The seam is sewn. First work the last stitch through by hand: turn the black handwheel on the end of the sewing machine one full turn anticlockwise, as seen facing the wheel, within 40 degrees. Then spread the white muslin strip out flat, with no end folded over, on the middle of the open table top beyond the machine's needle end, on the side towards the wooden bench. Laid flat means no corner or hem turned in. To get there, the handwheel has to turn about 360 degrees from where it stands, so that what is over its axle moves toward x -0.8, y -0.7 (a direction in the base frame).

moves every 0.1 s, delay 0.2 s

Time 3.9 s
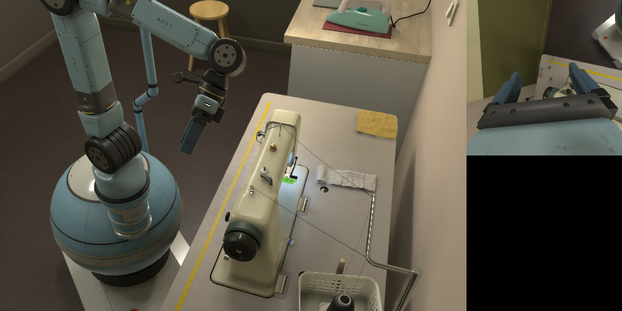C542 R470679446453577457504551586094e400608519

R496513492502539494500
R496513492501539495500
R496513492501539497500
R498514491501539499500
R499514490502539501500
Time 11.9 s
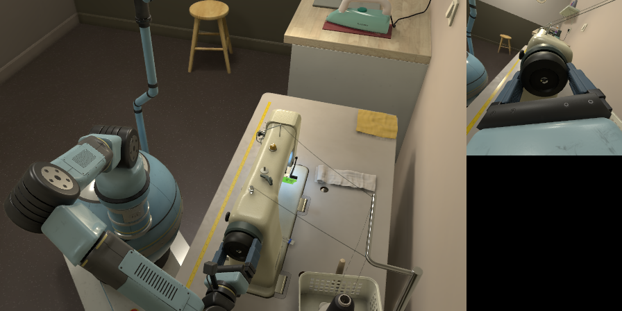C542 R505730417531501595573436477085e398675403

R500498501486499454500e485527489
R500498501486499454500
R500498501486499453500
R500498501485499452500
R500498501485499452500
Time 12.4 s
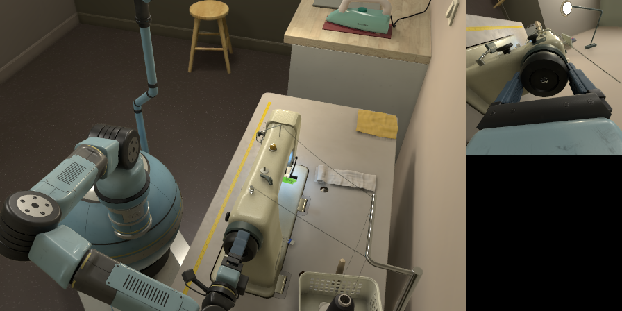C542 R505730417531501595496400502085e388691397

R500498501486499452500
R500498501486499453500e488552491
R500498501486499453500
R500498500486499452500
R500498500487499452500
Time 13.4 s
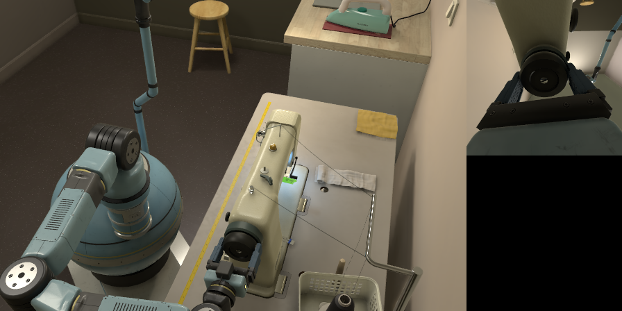C542 R505730417532501595408526531086e379737391

R499498501487499457500
R499498501489499463500e512531504
R499498501491499470500
R499498501493499476500
R499498501495499483500
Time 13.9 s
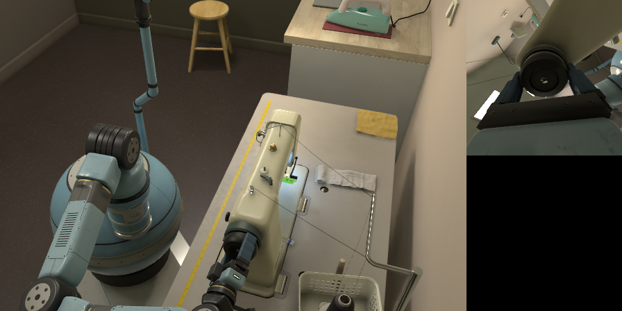C542 R505730417531500595460591513085e385762394

R499498501497499489500
R499498501498499494500
hold
hold
R499498501500499501510
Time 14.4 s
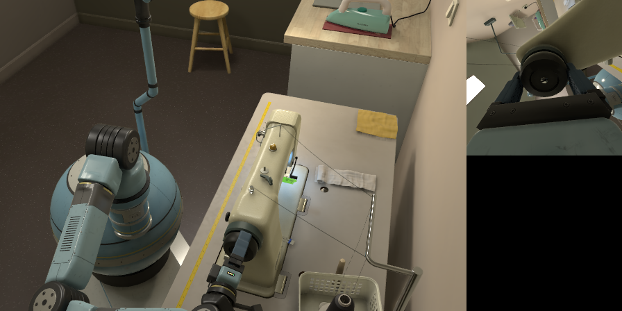C542 R505730417531500595478597507085e388767395

hold
hold
R500499501500499500500
R500499500
R498500497
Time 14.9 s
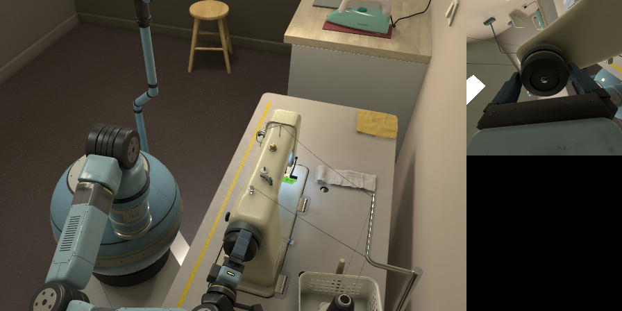C542 R505730417530500595477597507094e388767395

R496500493
R493499486
R489497481
R486491480
R484484482499501500500
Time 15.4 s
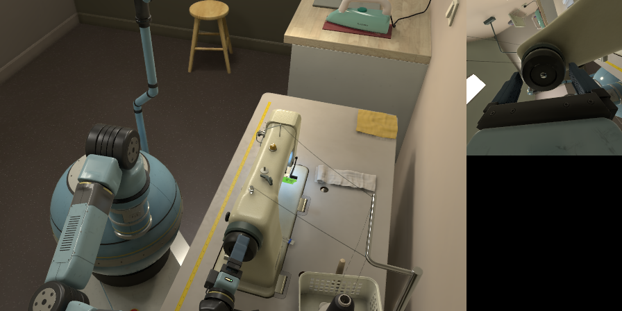C542 R502730411530500595477597507094e387766395

R482476483498501500500
R480467486498501500500
R479456494498502500500
R480448503497502500500e486471498
R486445519497502500500e488471498
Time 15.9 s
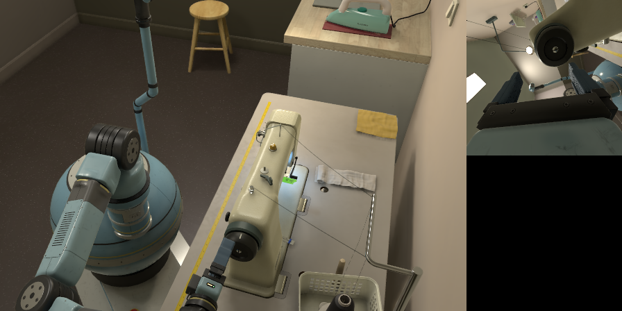C542 R492715403532503595477597505094e381756393

R494448534497502501500e490471498
R501453546e493473499
R507460553498501500500e497476499
R512468558498502500500
R513472561498502500500
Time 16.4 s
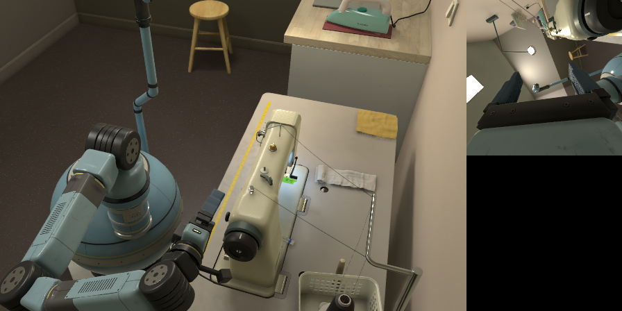C542 R490690422535508593476597500094e376740392

R515478562498501500500
R516483563498501500500
R517489564
R518493565499502500500
R519499565498502500500
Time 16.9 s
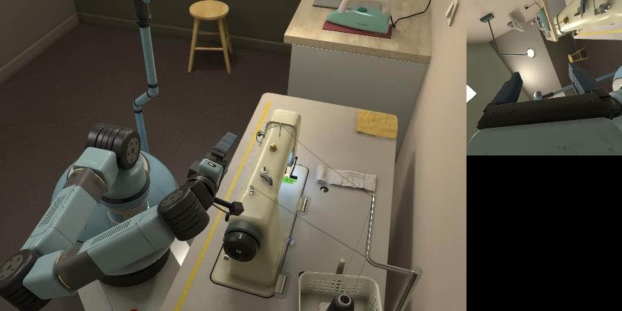C542 R498680455537512592476597497094e381728391

R518502565497502500500
R520506564497502500500
R520508564498502500500
R522509563497502500500
R523509562496503500500
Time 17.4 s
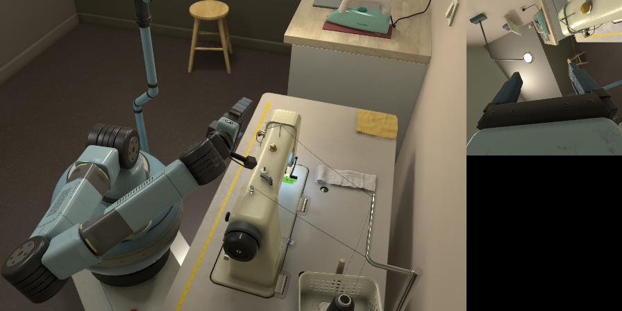C542 R508682490540516590475597493094e393714391

R525509562496503500500e537448511
R526509562496503500500
R528508562495504501500
R529506561494504501500
R530505561493504501500
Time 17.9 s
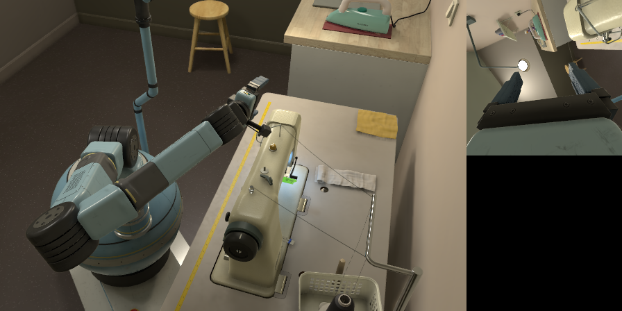C542 R521687523544524586474596487094e414686398

R532504559492505501496
R533504557492506500500
R535504555491506500490
R537506552490506501500
R539507551490506501494
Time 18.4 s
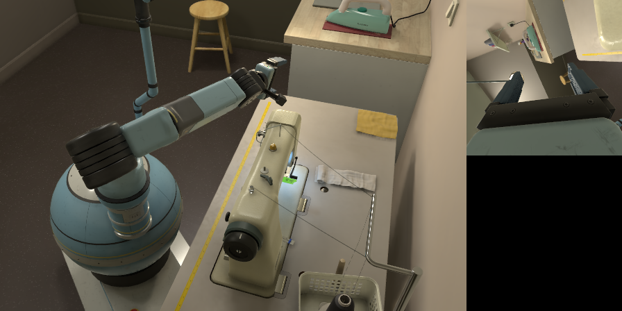C542 R538690554551536578471593476084e436649426

R538509543490506501500
R536511534490506501500
R534512527491506501494
R534515520491506501500
R533518511491505501500
